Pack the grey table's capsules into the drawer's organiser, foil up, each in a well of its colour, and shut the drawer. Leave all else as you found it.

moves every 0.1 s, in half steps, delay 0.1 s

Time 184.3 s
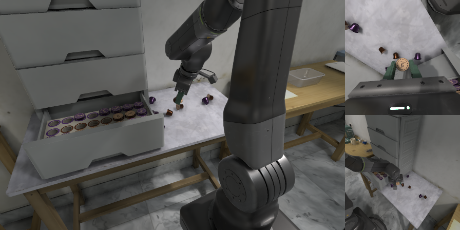C535 R502600420483595526475521406036e536485337

R404456451496472461500
R399464451497472460500
R398472450495472459500
R396480449492472460500
R395490451492472460500
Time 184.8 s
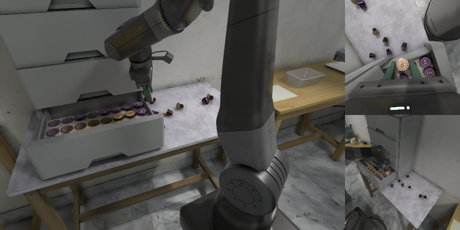C535 R478591408512597522506522403036e526487336

R394498452490474459500
R395506455488476459500
R404512460489480465500
R420520467490484472500
R448528479492490480500
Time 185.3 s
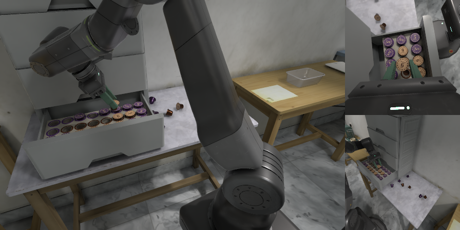C535 R447593395544588520534504406036e492500341

R472532489495494488500
R489520494
hold
hold
hold
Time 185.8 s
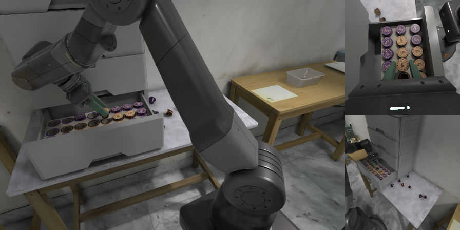C535 R443597393548586519537500407036e486504342

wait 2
R504500502
hold
R504498500
hold
R503498499
hold
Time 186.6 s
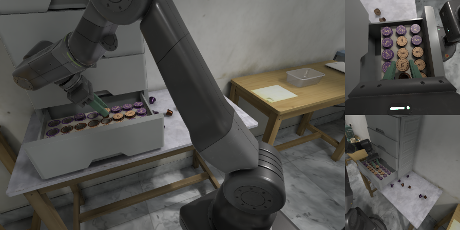C535 R444597394548586519537500407036e486504342

R503506499
R502518496
R502524496
R501520498
R499514497
